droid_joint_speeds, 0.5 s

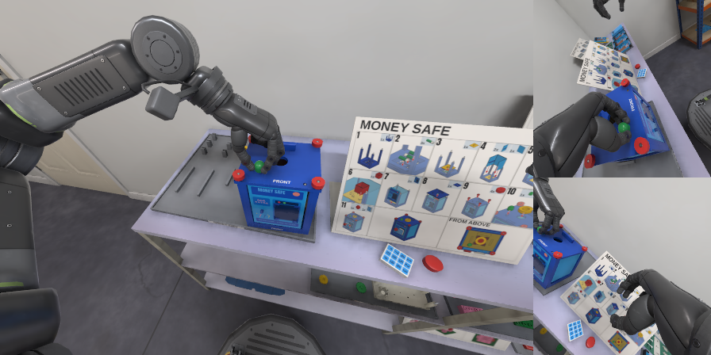R joints 150 82 -80 136 104 -88 46, 323 -257 324, 25 7 -97, 93 25 26, 40, tips 15 19 124, 24 74 126, 6 74 125, -10 40 66, -21 39 59. L joints 117 49 -82 112 118 -68 -13, 413 92 222, 0 -1 -100, -19 98 -1, 13, tips 15 -31 124, 24 -56 126, 6 -63 125, -11 -43 55, -22 -42 51. Torso joints 188. Base. Head 12 38. Camera 154 17 470, 67 16 -73, 20 -98 -3

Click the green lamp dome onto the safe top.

[0.00, 0.00, 0.00, 0.00, 0.00, 0.00, 0.00, 0.58, 0.000, 0.000, 0.000, 0.000, 0.000, 0.000, 0.000, 0.000, 0.000, 0.000, 0.000, 0.000, 0.000, 0.000, 0.000, 0.00, 0.00, 0.00, 0.01, 0.00, 0.00, 0.00, 0.83, -0.001, 0.025, 0.006, 0.002, -0.013, 0.003, 0.000, -0.014, 0.005, 0.000, 0.000, 0.000, 0.000, 0.000, 0.000, 0.000, 0.000, 0.000, 0.000, 0.00, 0.00]
